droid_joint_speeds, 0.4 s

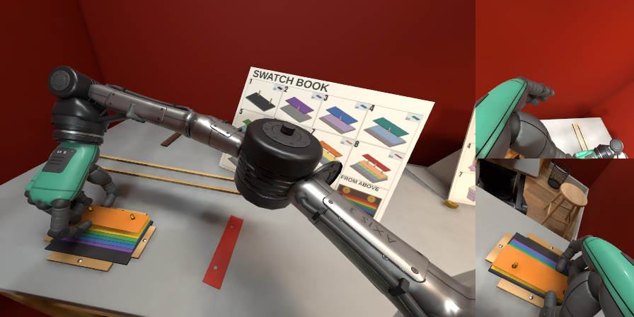R joints 116 -9 -87 48 128 -104 -88, 494 119 20, -4 -12 -99, -90 44 -2, 19, tips 17 23 108, 17 68 108, 6 45 62, -10 43 56, -22 42 51. L joints 123 127 -8 129 125 -94 110, 238 329 386, 80 -49 -36, -48 -87 10, 96, tips 15 12 123, 21 -106 124, 4 -106 125, -13 -107 122, -28 -104 102. Torso joints 76. Base. Head -20 14. Camera 258 -32 306, 75 -33 -57, -32 -94 13

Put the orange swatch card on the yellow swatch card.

[-0.04, -0.04, -0.01, -0.07, -0.02, -0.02, -0.03, 0.96, -0.001, -0.007, 0.001, -0.001, 0.006, 0.002, 0.000, 0.000, 0.000, 0.000, 0.000, 0.000, 0.000, 0.000, 0.000, 0.00, 0.00, 0.00, 0.00, 0.00, 0.00, 0.00, 0.00, 0.000, 0.000, 0.000, 0.000, 0.000, 0.000, 0.000, 0.000, 0.000, 0.000, 0.000, 0.000, 0.000, 0.000, 0.000, 0.000, 0.000, 0.000, 0.000, 0.00, 0.00]
